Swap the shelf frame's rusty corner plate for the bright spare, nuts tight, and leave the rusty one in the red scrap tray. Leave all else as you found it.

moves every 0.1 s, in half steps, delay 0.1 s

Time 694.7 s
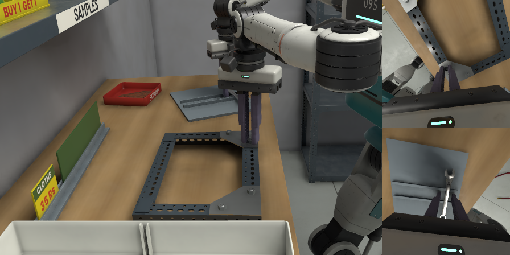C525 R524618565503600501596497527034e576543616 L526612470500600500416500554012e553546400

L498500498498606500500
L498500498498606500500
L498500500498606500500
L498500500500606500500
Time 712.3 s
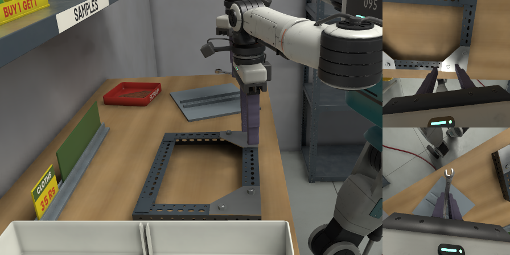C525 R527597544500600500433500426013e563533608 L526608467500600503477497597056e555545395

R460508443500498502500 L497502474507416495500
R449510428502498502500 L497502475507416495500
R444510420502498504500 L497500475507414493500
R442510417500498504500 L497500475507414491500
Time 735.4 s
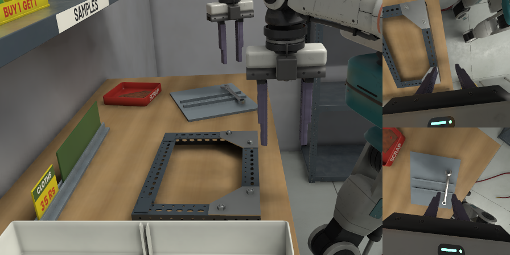C525 R524592565500600500596500527036e577539616 L536592426500600501599500489058e580532365

hold
hold
hold
hold
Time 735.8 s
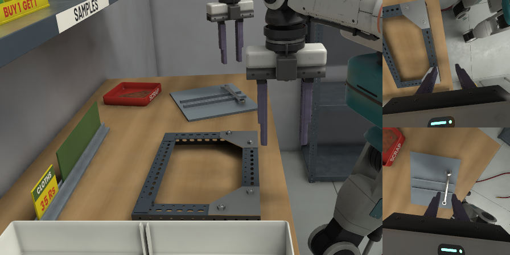C525 R524592565500600500596500527036e577539616 L536592426500600501599500489058e580532365

done
